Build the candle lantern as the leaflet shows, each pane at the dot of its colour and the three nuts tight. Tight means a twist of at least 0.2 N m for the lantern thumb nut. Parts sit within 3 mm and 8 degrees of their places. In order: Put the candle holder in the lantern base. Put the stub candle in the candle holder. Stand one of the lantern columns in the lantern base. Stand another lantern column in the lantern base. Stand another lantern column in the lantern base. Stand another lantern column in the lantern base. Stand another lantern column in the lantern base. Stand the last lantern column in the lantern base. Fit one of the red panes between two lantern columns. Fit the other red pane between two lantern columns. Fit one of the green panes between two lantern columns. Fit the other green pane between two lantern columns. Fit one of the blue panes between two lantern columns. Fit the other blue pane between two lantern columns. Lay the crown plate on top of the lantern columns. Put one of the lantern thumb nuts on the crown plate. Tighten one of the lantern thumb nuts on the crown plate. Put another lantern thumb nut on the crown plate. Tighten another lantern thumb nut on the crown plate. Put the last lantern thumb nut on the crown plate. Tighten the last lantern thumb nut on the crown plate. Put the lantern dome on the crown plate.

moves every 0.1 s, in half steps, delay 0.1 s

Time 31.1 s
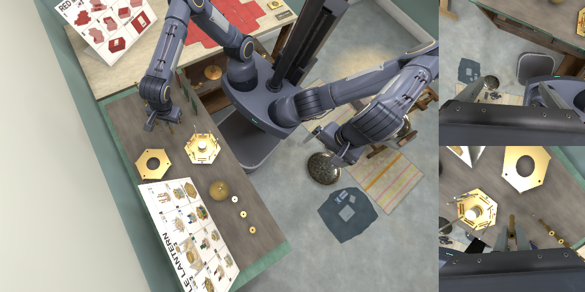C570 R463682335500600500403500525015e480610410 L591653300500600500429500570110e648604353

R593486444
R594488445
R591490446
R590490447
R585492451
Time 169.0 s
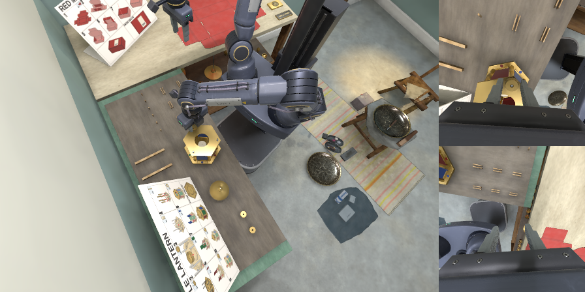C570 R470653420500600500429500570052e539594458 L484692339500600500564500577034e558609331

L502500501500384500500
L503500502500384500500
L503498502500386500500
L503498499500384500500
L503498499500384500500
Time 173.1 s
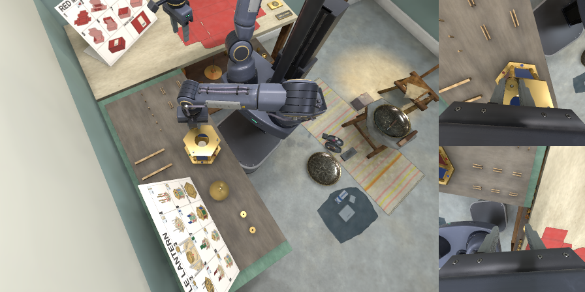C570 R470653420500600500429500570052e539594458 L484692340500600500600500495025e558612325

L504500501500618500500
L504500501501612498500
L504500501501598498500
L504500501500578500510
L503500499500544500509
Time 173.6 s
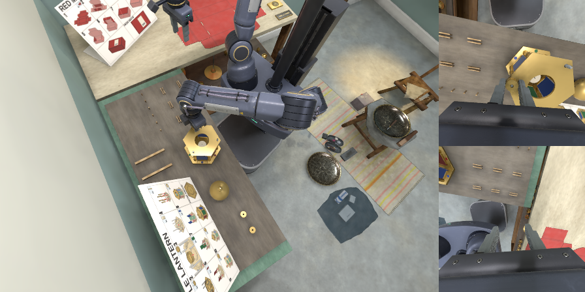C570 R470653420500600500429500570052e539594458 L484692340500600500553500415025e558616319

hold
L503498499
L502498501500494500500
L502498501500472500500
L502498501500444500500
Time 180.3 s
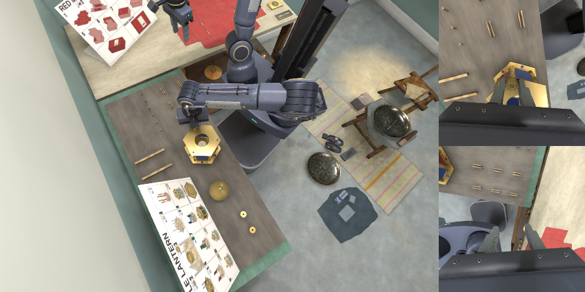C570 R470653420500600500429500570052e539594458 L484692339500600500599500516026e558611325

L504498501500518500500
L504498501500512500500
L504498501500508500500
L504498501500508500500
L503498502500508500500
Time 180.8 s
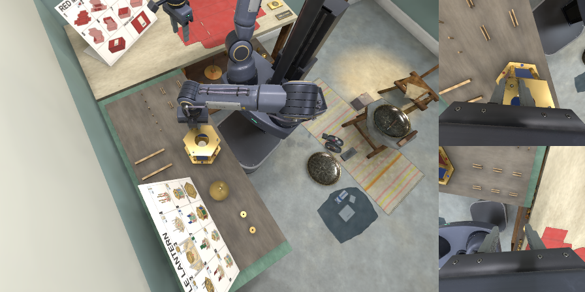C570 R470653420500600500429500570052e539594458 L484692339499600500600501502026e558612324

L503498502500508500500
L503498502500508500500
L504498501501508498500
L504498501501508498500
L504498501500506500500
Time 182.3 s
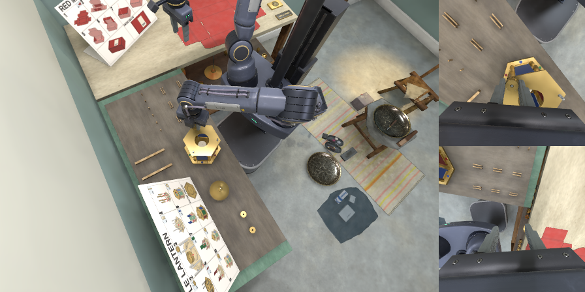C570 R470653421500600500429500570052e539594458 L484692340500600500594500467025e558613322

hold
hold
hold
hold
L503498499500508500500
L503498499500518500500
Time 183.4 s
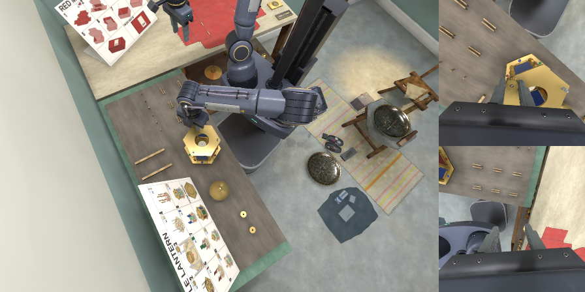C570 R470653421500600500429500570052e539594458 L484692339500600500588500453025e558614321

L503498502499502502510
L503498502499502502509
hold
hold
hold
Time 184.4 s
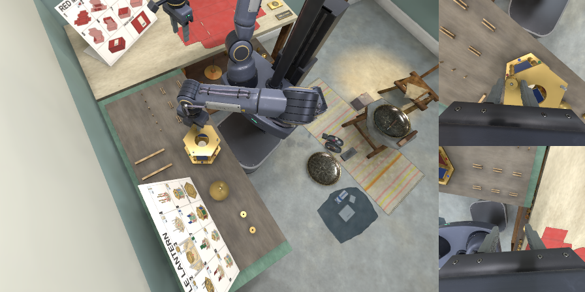C570 R470653420500600500429500570052e539594458 L484690339499600500588500453034e559614321

L529476457500474500500
L538492443500466500500
L540504440502462501500
L542508437500462500500
L542508437500462500500
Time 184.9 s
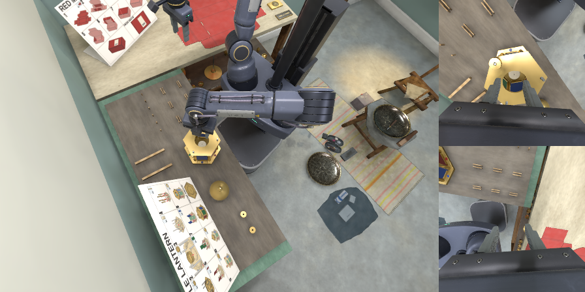C570 R470653420500600500429500570052e539593458 L492687327499600500597501477044e567610319

L541508438501462498500
L540508436500460500500
L540510436500460500500
L542510437500462500500
L541510438500464500500
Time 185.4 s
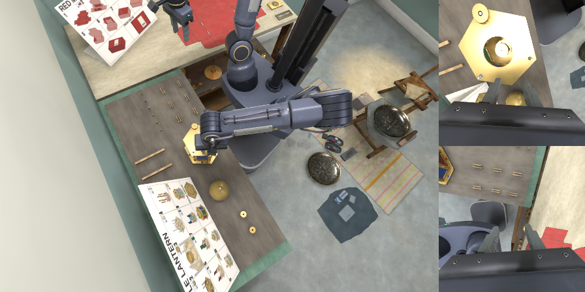C570 R470653420500600500429500570052e539593458 L502689311499600500599501512044e577608316

L542512437500462500500
L541514438500460500500
L539516437500460500500
L541518438500462500500
L540518436500462500500
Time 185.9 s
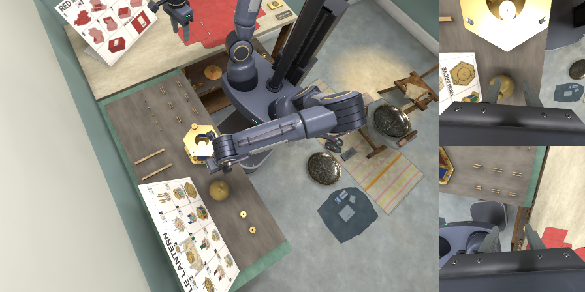C570 R470653420500600500429500570052e539593458 L512693294499600500589500545044e583607313

L542518437500462500500
L541520438498462499500
L539522437498462499500
L538526439500462500500
L541530438500462500500
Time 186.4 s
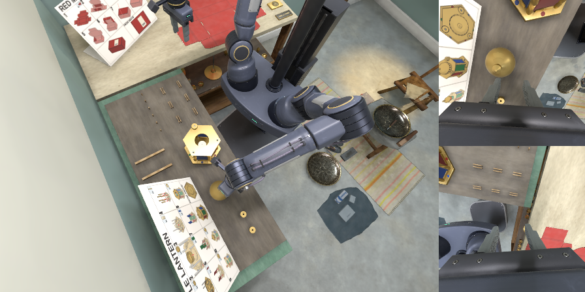C570 R470653420500600500429500570052e539593458 L523699278500600500569500572044e587608310

L541532438500462500500
L540532436500460500500
L538530439500462500500
L540530440500464500500
L535528447500468500500
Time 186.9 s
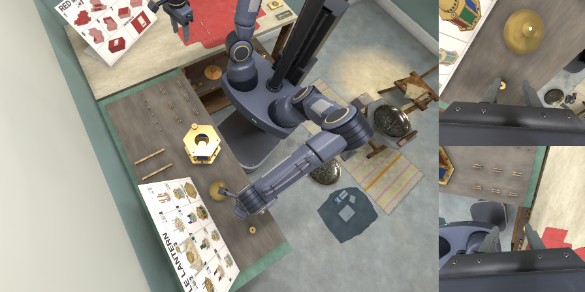C570 R470653420500600500429500570052e539594458 L533707262500600500541500591044e588613305

L528522458498474499500
L518512473498484499500
L511504488500492500500
L504500498
hold
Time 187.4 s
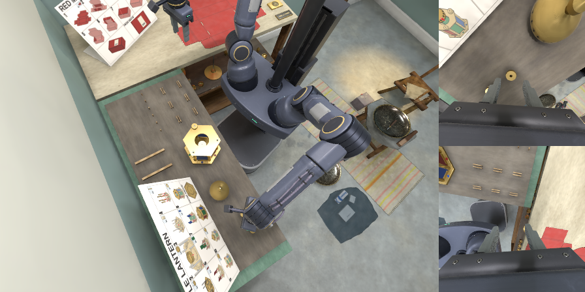C570 R470653420500600500429500570052e539594458 L538712254500600501525499597044e588616301

hold
hold
hold
L498498503
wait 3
L500518500
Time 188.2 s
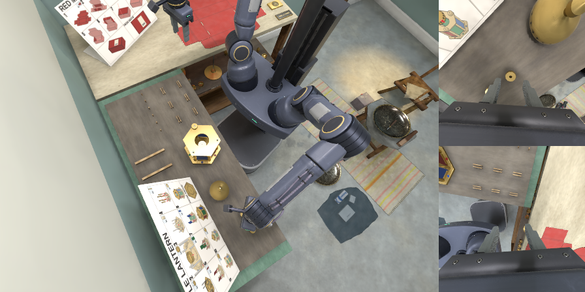C570 R470653420500600500429500570052e539594458 L537711254500600501525499597044e588616301

L498538499
L498548499
L500544500497500501460
L502530501497500501460
L502512501500500500460
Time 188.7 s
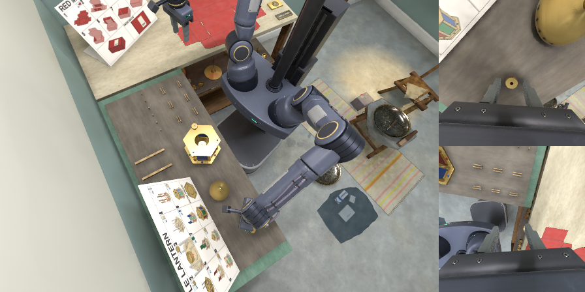C570 R470653420500600500429500570052e539594458 L537720254500600500525500597044e586620299

hold
L502498501500500500460
hold
hold
hold
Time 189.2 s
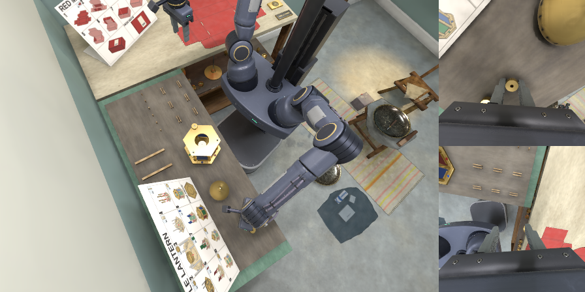C570 R470653420500600500429500570052e539594458 L537722254500600500525500597025e585620298

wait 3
L502500501
hold
hold
L501478503
L498456506500496500500
L483438522499486502500
L466434540500476500500
L452436554500468500500
L445444562500462500500
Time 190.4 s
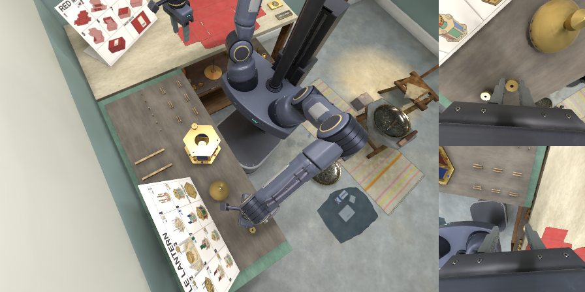C570 R470653420500600500429500570052e539594458 L534711258500600500516500599025e586615303

L444452566500460500500
L445454564500460500500
L444456566500460500500
L445460564502460501500
L445468564502460501500
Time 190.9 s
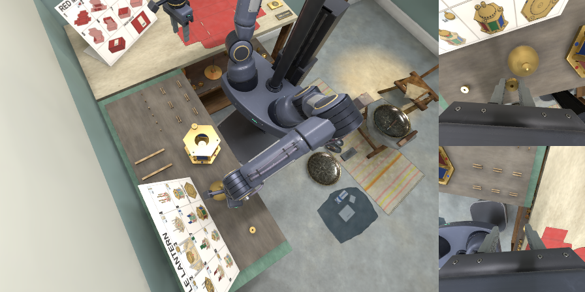C570 R470653420500600500429500570052e539594458 L519699274500600499481501598025e580609313

L446474563500460500500
L444474566500460500500
L444474566500458500500
L445474564502458501500
L444474566502458501500
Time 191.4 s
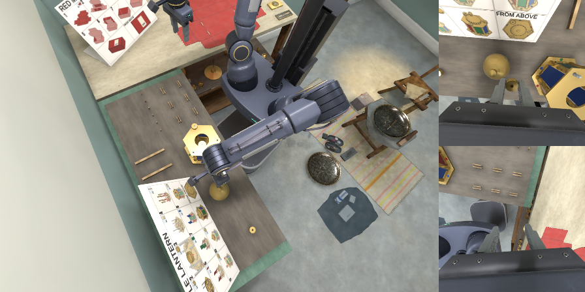C570 R470653420500600500429500570052e539594458 L504691290500600499447500585025e572606321

L446474563500460500500
L445476564500460500500
L447476561500462500500
L451480556500464500500
L465494542500474500500
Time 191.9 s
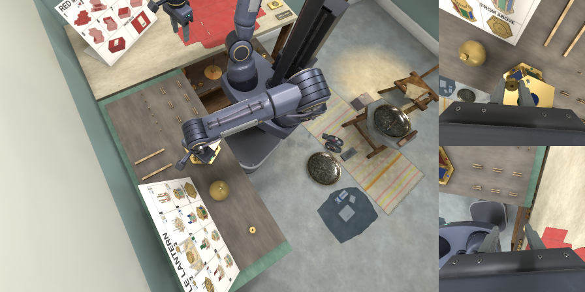C570 R470653420500600500429500570052e539594458 L490685306500600500421500561025e562607329

L481510526501484503500
L493512510
hold
hold
hold
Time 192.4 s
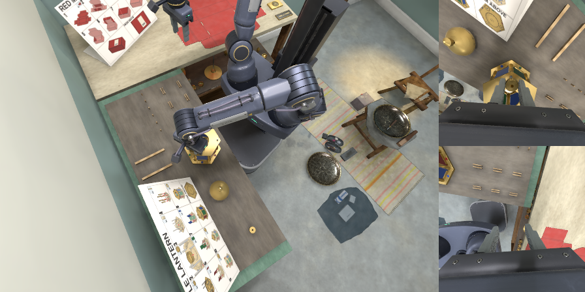C570 R470653420500600500429500570052e539594458 L484686312499600500413499550025e558608333

hold
hold
L504498498
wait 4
L503502502499500497500
L504506501
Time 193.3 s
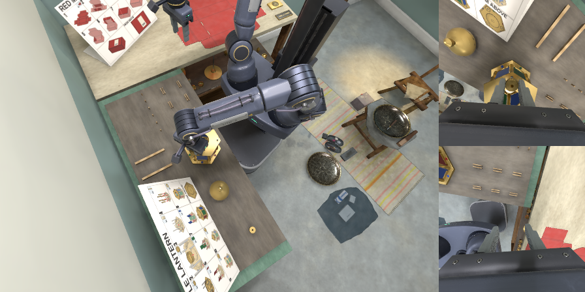C570 R470653420500600500429500570052e539594458 L484686312499600500413499550025e558608332

L503510499
L503508499
L502508501
L502508501
L502510501
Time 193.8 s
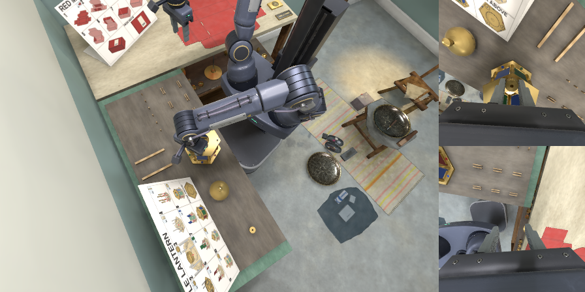C570 R470653420500600500429500570052e539594458 L484689312501600500413501550025e557609332

L503508499
L503508499
L503508499
L502506501
hold
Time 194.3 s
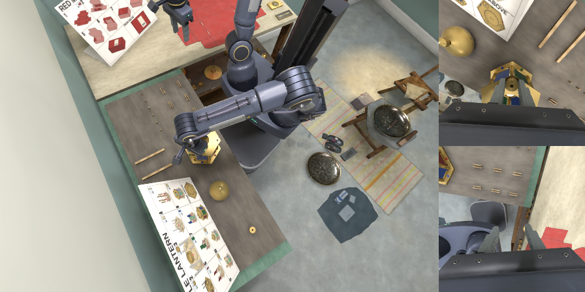C570 R470653420500600500429500570052e539594458 L484691312501600500413501550025e556609332

hold
L503498499500526500500
L503498499500554500500
L503498499500582500500
L503498499500598500500
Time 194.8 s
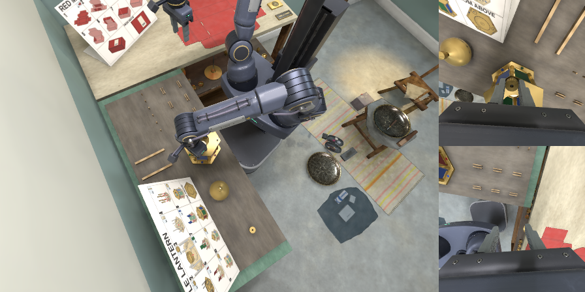C570 R470653420500600500429500570052e539594458 L484691312501600500428501569025e557610331

L503498499500608500500
L503498499500608500500
L503498499500608500500
L502498501500610500500
L502498501500610500500
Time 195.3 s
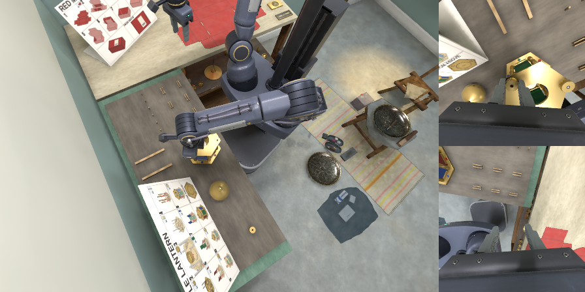C570 R470653421500600500429500570052e539594458 L484692312500600499515500599025e559612325

L502498501500608500500
L503498499500610500500
L503498499500608500500
L503498499500610500500
L502498501500610500500
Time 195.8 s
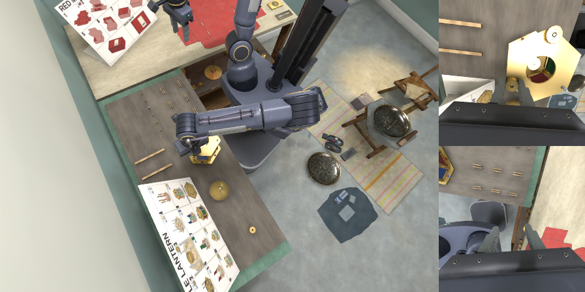C570 R470653420500600500429500570052e539594458 L484692312500600499590500543025e560614319

L502498501500608500500
L502498501500610500500
L502498501500608500500
L502498501500606500500e504522472
L502498501500590500500
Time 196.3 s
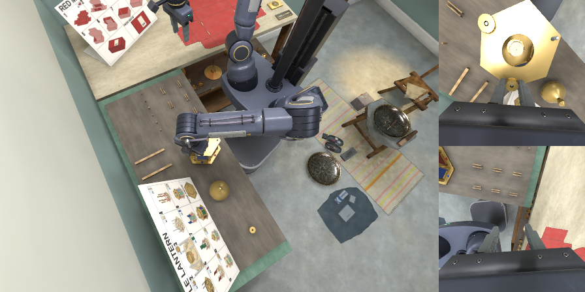C570 R470653420500600500429500570052e539594458 L484692312500600500586500449025e561618313

L502498501502570501510
L502498501502542501509
L502498501500516500500
hold
hold
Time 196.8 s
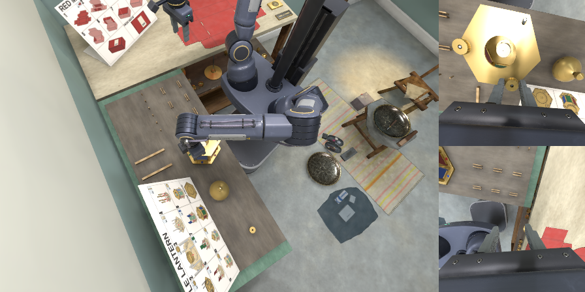C570 R470653420500600500429500570052e539593458 L484691312500600500557500418034e562621309

hold
L503500499500496500500
L503500499500474500500
L502500501500446500500
L503498502500416500500
L503498502500398500500
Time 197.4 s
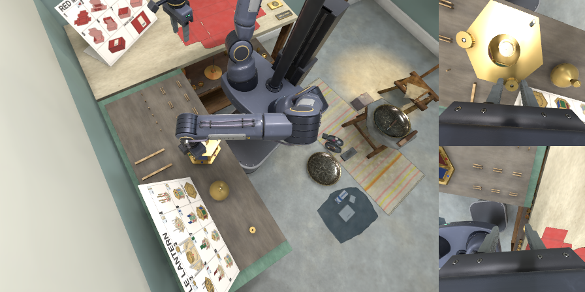C570 R470653420500600500429500570052e539593458 L484692312500600500572500430034e562620310

L503498499500390500500
L503498499500386500500
L502498501500386500500
L502498501500386500500
L502498501500388500500
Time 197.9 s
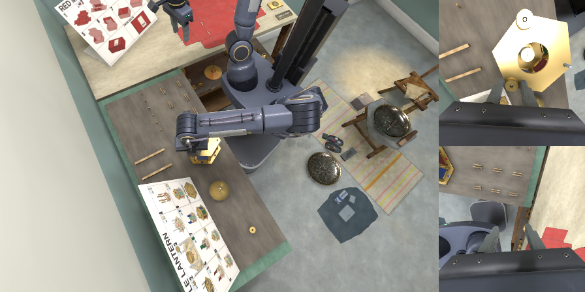C570 R470653420500600500429500570052e539593458 L484692312500600500598500519034e561616316

L502498501500388500500
L502498501500386500500
L503498499500386500500
L503498499500386500500
L502500501500386500500
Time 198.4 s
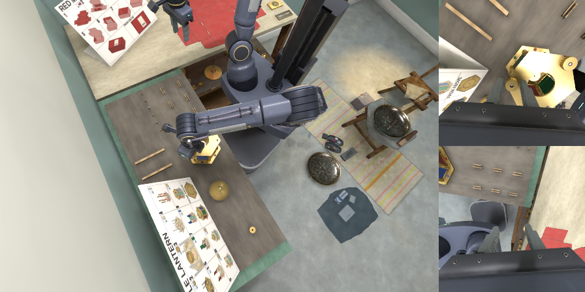C570 R470653420500600500429500570052e539593458 L484692312500600500537500593034e559613322

L502500501500386500500
L502498501500388500500
L503498499500390500500
L503498499500388500500
L502500501500388500500
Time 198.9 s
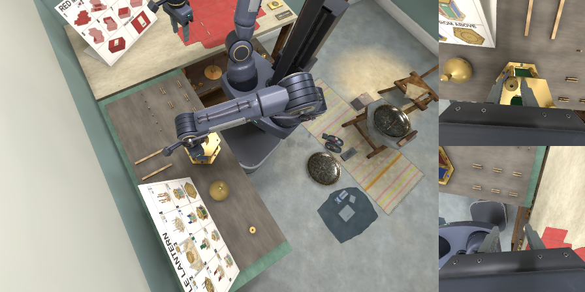C570 R470653420500600500429500570052e539593458 L484692312500600500441500580034e557610329

L502498501500386500500
L503498499499388502500
L503498499499386502500
L503500502500386500500
L502498501500388500500
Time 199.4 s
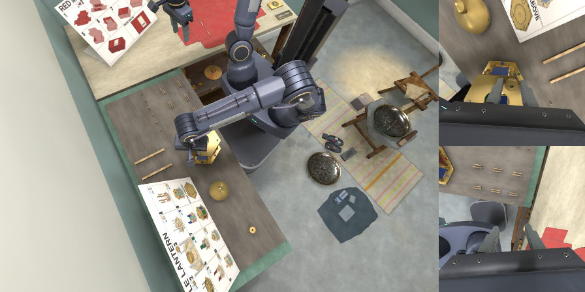C570 R470653420500600500429500570052e539593458 L484692312500600500400500492034e555609336

L503498499500388500500
L503498499500388500500
L503500499500388500500
L502498501499390502466
L502498501499404502500
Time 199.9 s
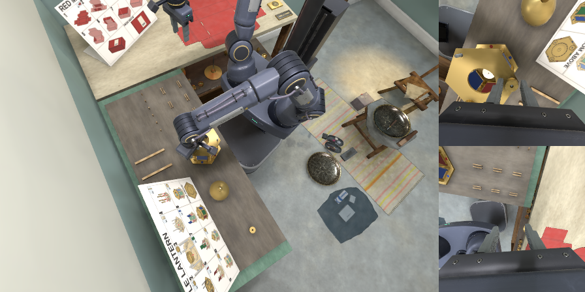C570 R470653420500600500429500570052e539593458 L484692312500600500452500412034e551609343

L503500502500426500500
L503500499500458500500
hold
hold
hold
